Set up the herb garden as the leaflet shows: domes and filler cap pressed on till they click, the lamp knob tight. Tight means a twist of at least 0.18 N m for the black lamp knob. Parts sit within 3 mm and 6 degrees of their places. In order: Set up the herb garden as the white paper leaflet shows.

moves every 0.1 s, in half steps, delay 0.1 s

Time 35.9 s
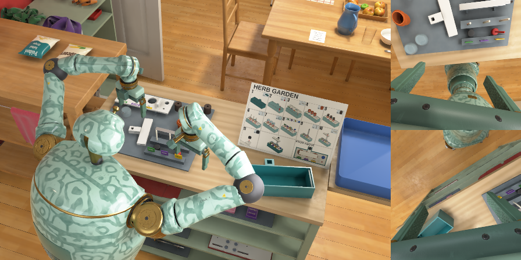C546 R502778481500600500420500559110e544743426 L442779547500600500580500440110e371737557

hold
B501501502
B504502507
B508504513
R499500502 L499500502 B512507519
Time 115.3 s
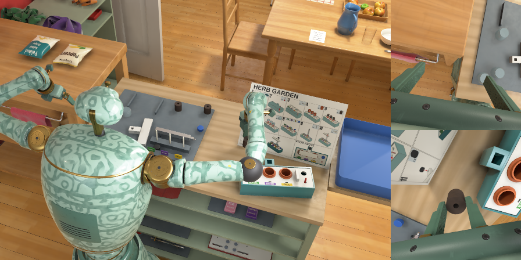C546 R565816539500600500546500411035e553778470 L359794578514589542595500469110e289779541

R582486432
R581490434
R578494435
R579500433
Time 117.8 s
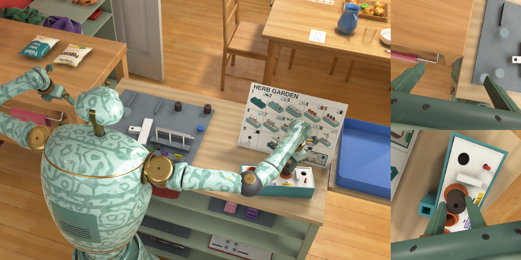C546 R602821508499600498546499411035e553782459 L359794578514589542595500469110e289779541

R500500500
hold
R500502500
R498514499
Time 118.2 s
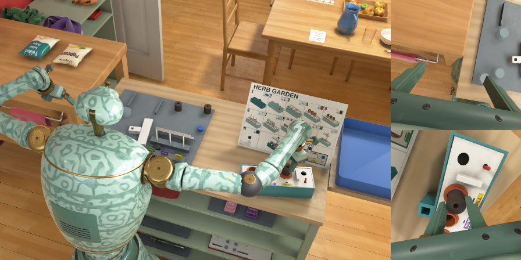C546 R602822508499600498546499411035e553783459 L359794578514589542595500469110e289779541

R498528499
R501532498
R501528498
R498516499
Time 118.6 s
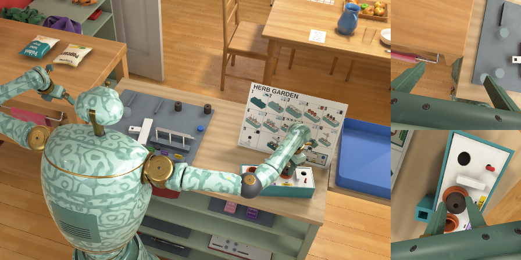C546 R602827508499600498546498411035e552784458 L359794578514589542595500469110e289779541

hold
hold
hold
R500500500500500500515
hold
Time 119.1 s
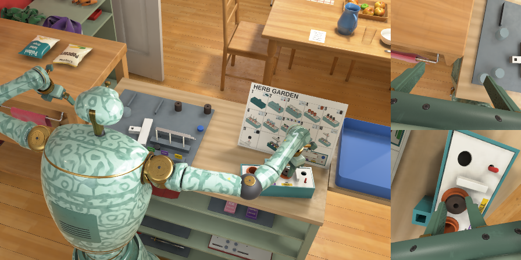C546 R601829508499600498546499411035e552784457 L359794578514589542595500469110e289779541

hold
hold
R498482499
R497454503
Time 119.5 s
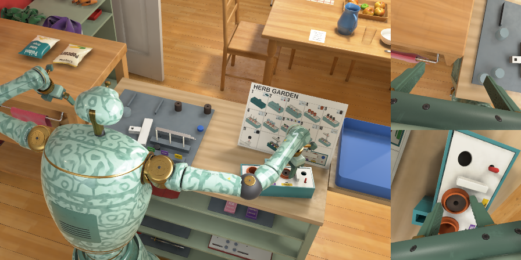C546 R601829508499600498546499411050e552784458 L359794578514589542595500469110e289779541

R483442523501498498500
R461448552502496496500
R444464573502496496500
R437476583501494498500
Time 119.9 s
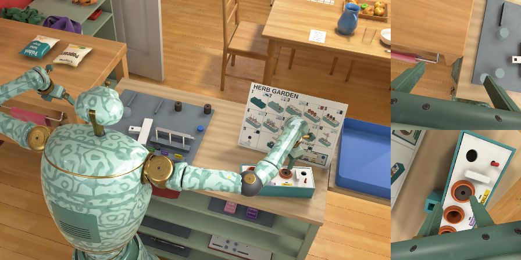C546 R597819513501600499547499412050e553782460 L359794578514589542595500469110e289779541

R437482585501494498500
R437484583502494496500
R437484583503494497500
R437486583503494497500
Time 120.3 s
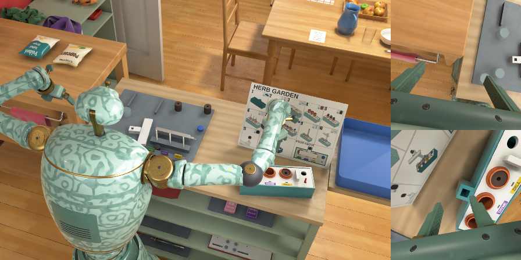C546 R584815532503600500551498414050e553779469 L359794578514590542595500469110e289779542

R437486585503494497500
R437484585503494497500
R437484583503494497500e490478564
R437486583503494497500
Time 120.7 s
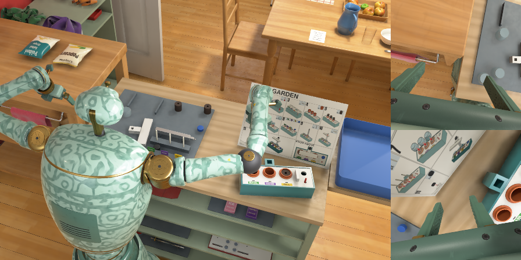C546 R571812551506600502555499416050e553776481 L359794578514589542595500469110e289779542

R437484583503494497500
R439486584503492497500
R438486586503492497500
R437492583503494497500
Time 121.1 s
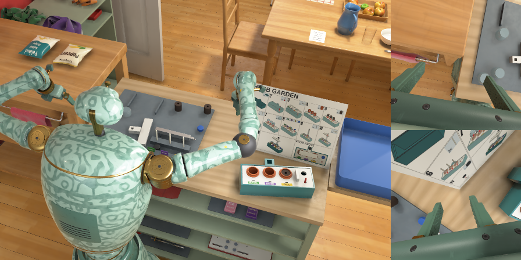C546 R557809570508600504559499419050e549772497 L359794578514589542595500469110e289779541

R437502583503494497500
R441514581503494497500
R442528579503496497500
R444544578505496498500
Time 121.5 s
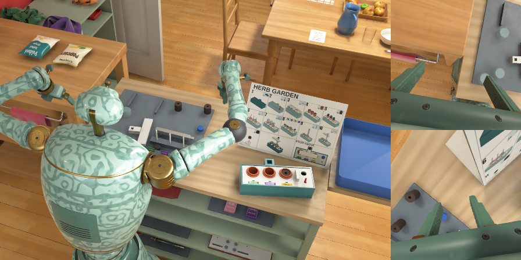C546 R544809588510599506562499422050e541770514 L359794578514589542595500469110e289779541

R448552575505494498500
R448554575504494495500
R450556571504494495500
R450560570
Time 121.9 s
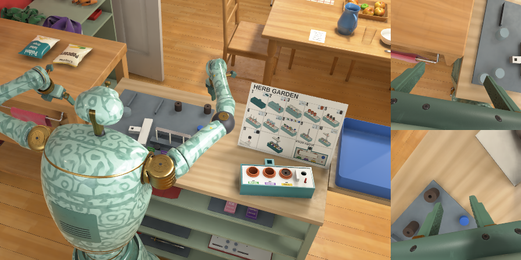C546 R532820605511599509565499424050e531776528 L359794578514589542595500469110e289779541

R459556556503496497500
R472550538
R486536522
R496518509503500499500
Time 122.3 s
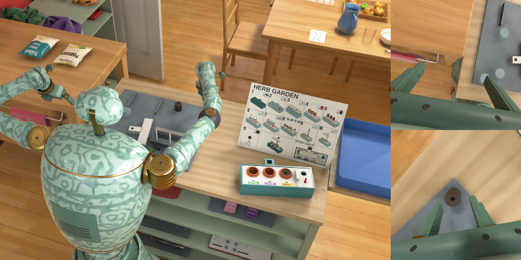C546 R523832617513599510567499426050e519782539 L359794578514590542595500469110e289779541

R501506503
R502500501
hold
hold
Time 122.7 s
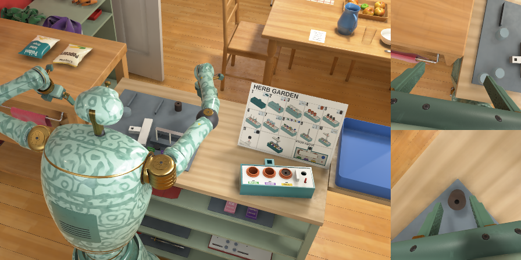C546 R523835618513598511567500426050e517784540 L359794578514589542595500469110e289779541

hold
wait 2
R502498496
hold
hold
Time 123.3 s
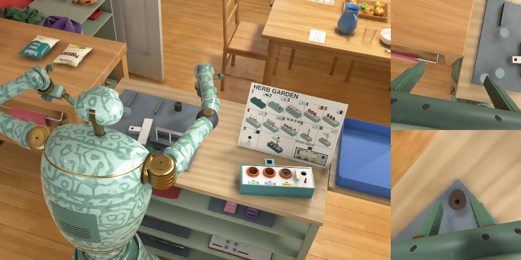C546 R523834618513598512568500426050e518783540 L359794578514590542595500469110e289779541

hold
R500514500
R502526501
R503522499
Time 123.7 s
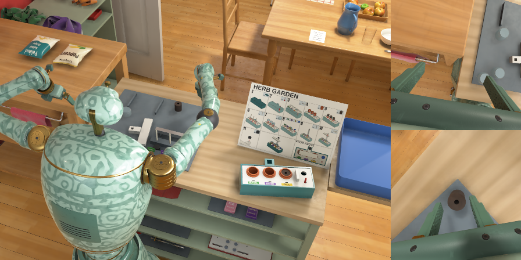C546 R523835618513598512568500426050e518784540 L359794578514589542595500469110e289779541

R500508500
hold
hold
R501500498
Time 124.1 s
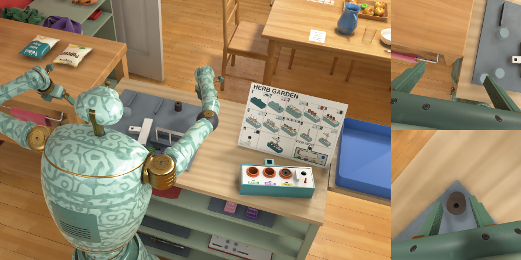C546 R523839618513598512568500426050e518786540 L359794578514589542595500469110e289779541

hold
hold
hold
R500498500501500498480
hold
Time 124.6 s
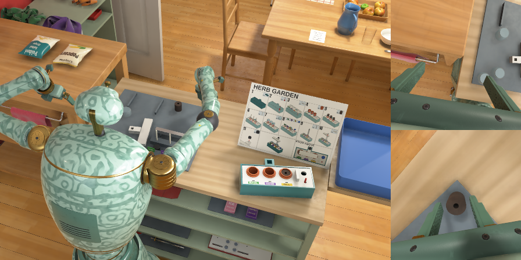C546 R523839618513598512568500426050e518786540 L359794578514589542595500469110e289779541

hold
hold
R505486489
R514462474500500500494
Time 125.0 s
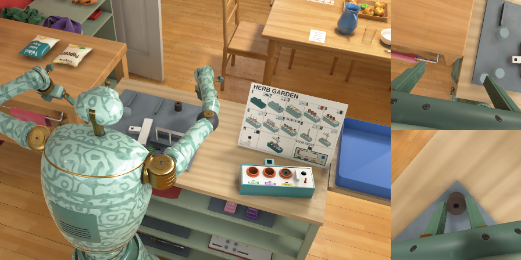C546 R523839618514598512568499426035e518786540 L359794578514589542595500469110e289779541

R527446451
R540444428
R548450414
R551456409
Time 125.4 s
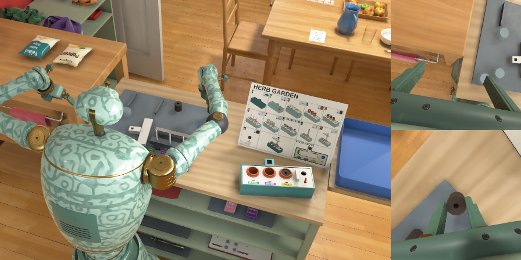C546 R528829609514598513568500426035e529781530 L359794578514589542595500469110e289779541

R552458405
R552458405
R552460407
R552460407
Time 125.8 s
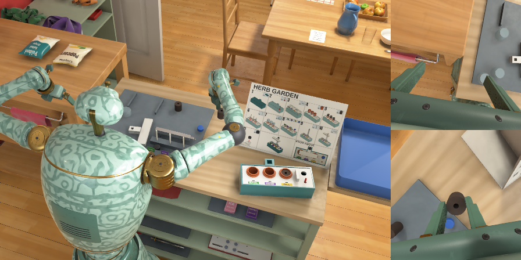C546 R539820589514598513568500426035e543777512 L359794578514590542595500469110e289779541

R554464406
R555476404
R556488402
R556494402
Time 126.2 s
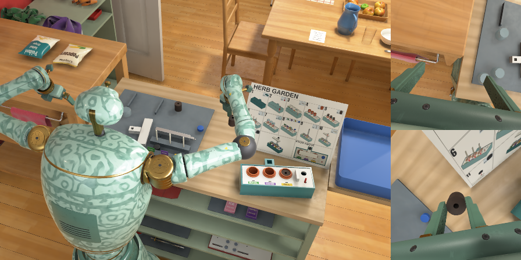C546 R551813569514598512568500426035e551775493 L359794578514589542595500469110e289779541

R554498402
R554500402
R557500401
R557500401499500502500
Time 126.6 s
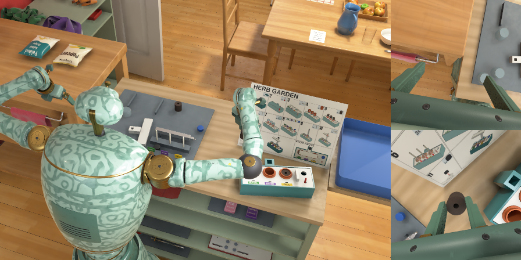C546 R562812549513598512568500426035e554778473 L359794578514589542595500469110e289779541

R556500402
R557500401
R556502402
R556508402
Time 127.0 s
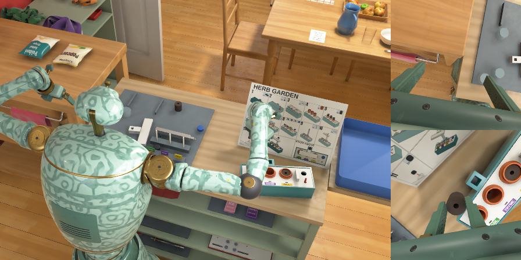C546 R574812527512598512568501426035e552783455 L359794578514589542595500469110e289779541

R546516420
R528522449
R514522474
R508516486
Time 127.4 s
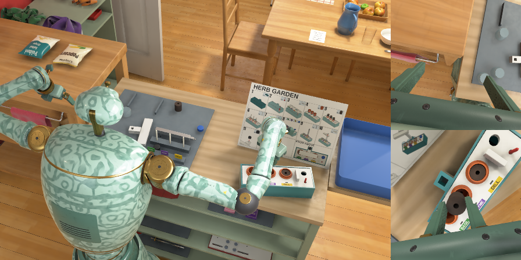C546 R584815511512599512567500426035e548787444 L359794578514589542595500469110e289779541

R506508492
R503504495
hold
R501500498
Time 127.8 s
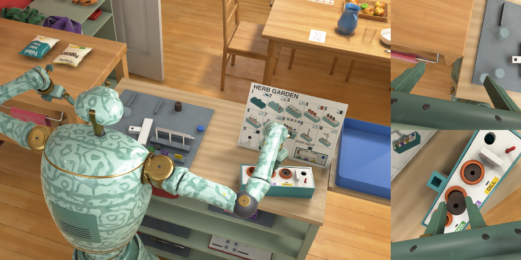C546 R585818509513599511567500426035e547788442 L359794578514589542595500469110e289779541

R501500498
hold
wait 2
R498502504498500499500
R497504507496500498500
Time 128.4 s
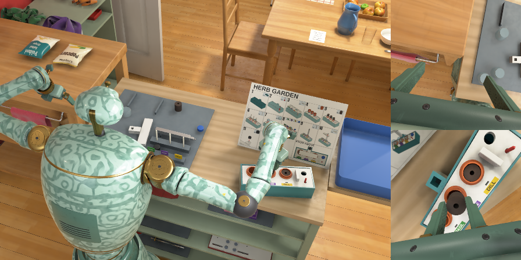C546 R585818509513599511567500426035e547788442 L359794578514589542595500469110e289779541

R497504505
R497506501
R498506499
R501506498
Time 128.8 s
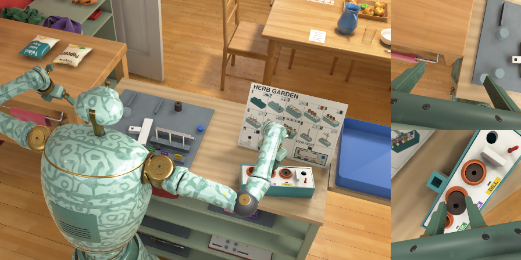C546 R584820510513599510567498426035e548788443 L359794578514589542595500469110e289779541

R500506500
R500506500
hold
hold
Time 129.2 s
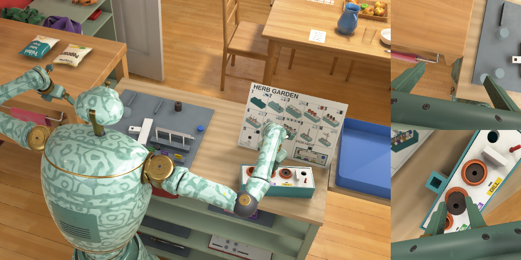C546 R585821510513599510568498426035e547788442 L359794578514589542595500469110e289779541

hold
R498514499
R498530499
R501534498e497512492
R501528498e497512492
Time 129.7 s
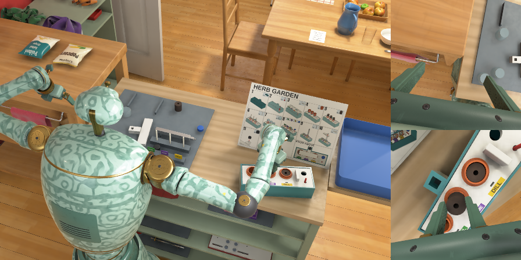C546 R584825510513599509568498426035e547789442 L359794578514589542595500469110e289779541

R500516500e498506495
Re499502497
hold
hold
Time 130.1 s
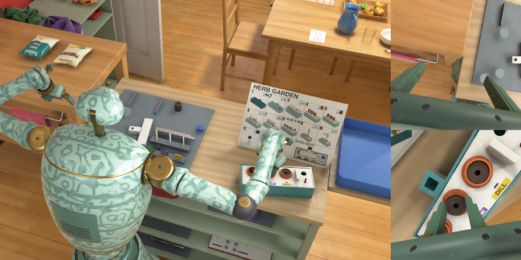C546 R585829509513599510567498426035e547790441 L359794578514589542595500469110e289780542

hold
hold
R500498500500500500515
hold
hold
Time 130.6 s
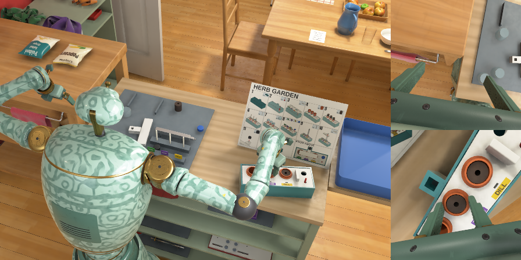C546 R585828510513599510568498426050e547790441 L359794578514589542595500469110e289780542

hold
R494488504
R485464513
R467458533
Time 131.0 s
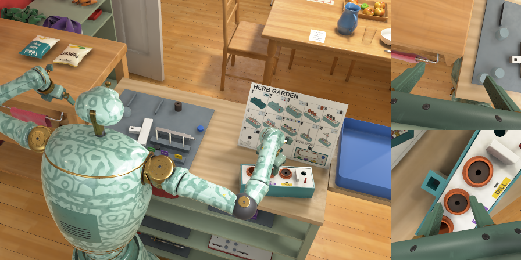C546 R584827510513599510567498426050e547790441 L359794578514589542595500469110e289780542

R446470559
R432486577
R428498581
R428504579
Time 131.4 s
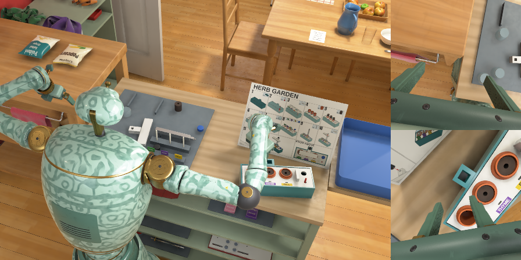C546 R572821524514599510567498426050e550787449 L359794578514589542595500469110e289780542

R428506579e516476565
R428506579e512474569
R428506579e510474575
R428506581e504476581
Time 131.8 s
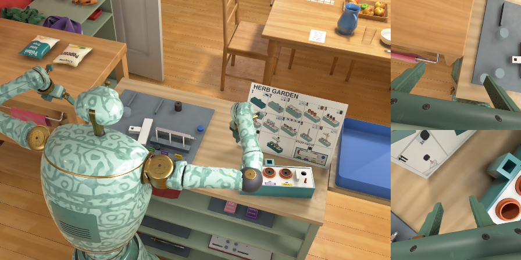C546 R556823541513599510567498426050e553782463 L359794578514589542595500469110e289779541

R428504581
R428504581
R428506579
R428506581
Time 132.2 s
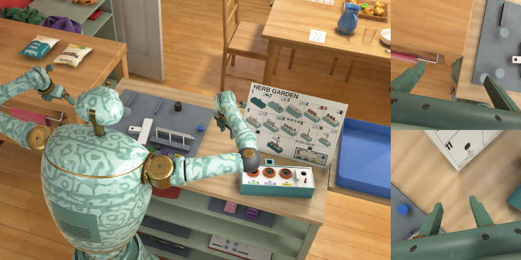C546 R541824559513599510567498426050e553777482 L359794578514589542595500469110e289779542

R429506582
R428506581
R428506581
R428504581
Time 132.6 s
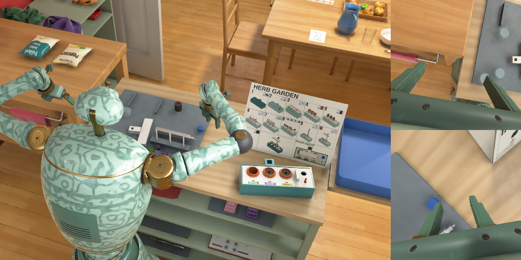C546 R525826577513599510567498426050e548776503 L359794578514589542595500469110e289779542

R428506581
R429506582
R429506582
R428504581
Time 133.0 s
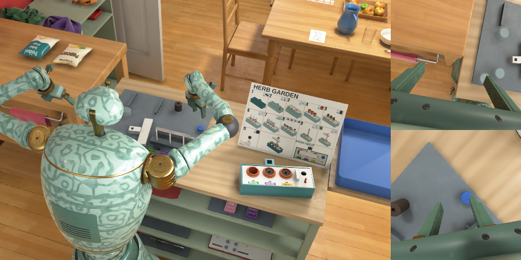C546 R510827595513599510568498426050e536776522 L359794578514589542595500469110e289779542

R427504583504500502500
R429508582
R430514580
R440520567
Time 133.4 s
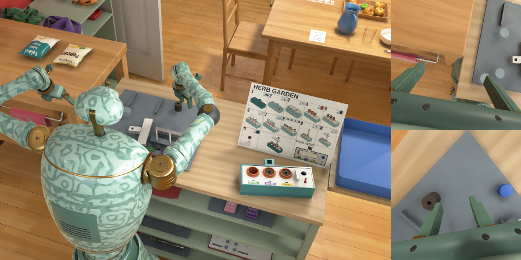C546 R494829612513599510567499426050e519777539 L359794578514589542595500469110e289779542

R460526548
R478524529
R492512514
R499504506
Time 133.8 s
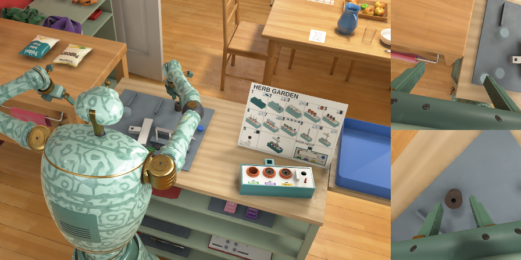C546 R486834622513599511568499426050e503780547 L359794578514590542595500469110e289779542

hold
hold
hold
R502502501501500498500
R503508503
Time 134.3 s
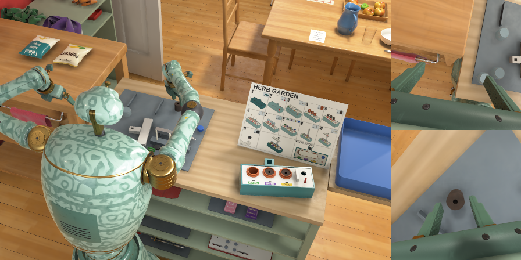C546 R486835622513598512568500426050e502780547 L359794578514589542595500469110e289779542

R501516503
R501518503
R500512500
R501506498
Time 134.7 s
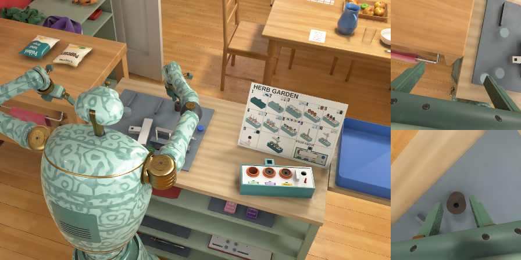C546 R486838623514598512568499426050e501782548 L359794578514590542595500469110e289779542

R501502498
hold
hold
R500498500500500500480
hold
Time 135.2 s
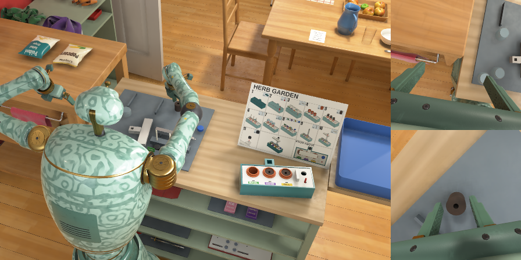C546 R486839623514598512568499426050e501783548 L359794578514589542595500469110e289779542

hold
hold
R505488489
R517466473
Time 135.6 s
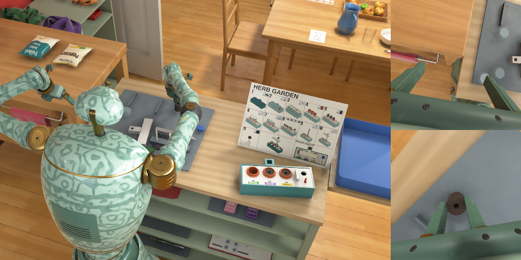C546 R486838623514598512568499426033e501783548 L359794578514590542595500469110e289779542

R535454452
R551458431500500500500
R561468416
R566474409
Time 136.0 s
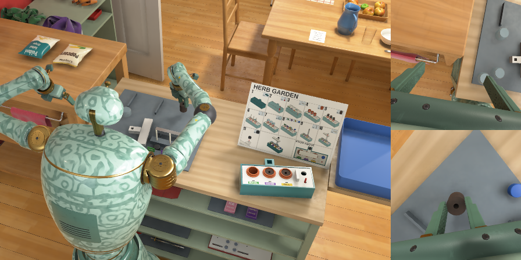C546 R495830611514598513568500426033e515778541 L359794578514589542595500469110e289779541

R566478409
R566480409
R566480409
R566482409
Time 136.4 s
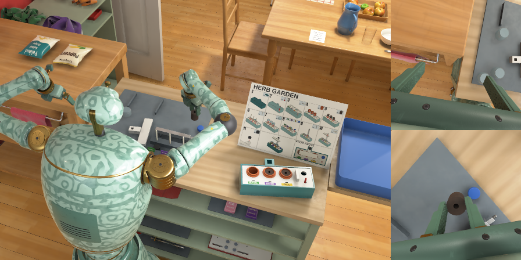C546 R509826592514598513568500426033e534775524 L359794578514590542595500469110e289779541

R565482411
R566482409
R566482409
R566482409
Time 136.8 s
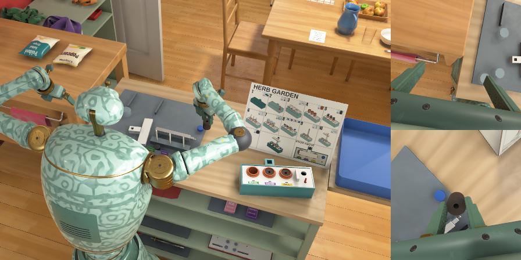C546 R522822573513598513568500426033e547774505 L359794578514590542595500469110e289779541

R565482411
R566482409
R565484411
R566484409
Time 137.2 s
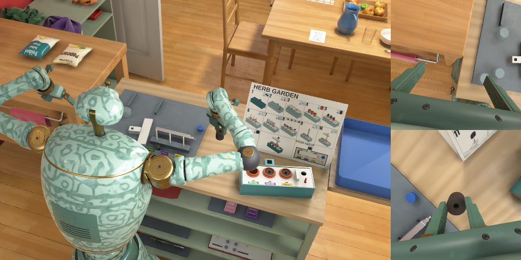C546 R536818554513598512568500426033e553775483 L359794578514589542595500469110e289779541

R566482409
R566482409
R565482411
R565482411
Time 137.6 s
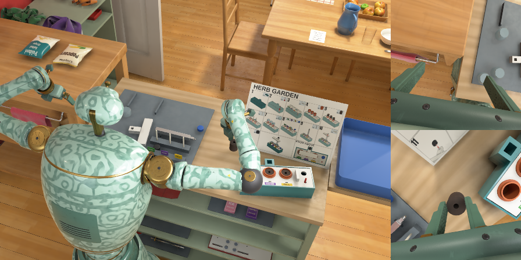C546 R550815534513598512568500426033e553781462 L359794578514589542595500469110e289779541

R565490411
R565500411499500502500
R553512428
R535522452
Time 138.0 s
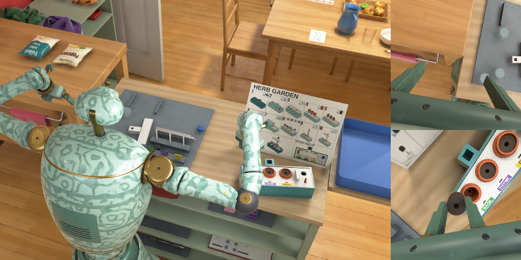C546 R564813516512599512568501426033e549788446 L359794578514589542595500469110e289779542

R521522474
R510514487
R506508492
R503504495e496510500
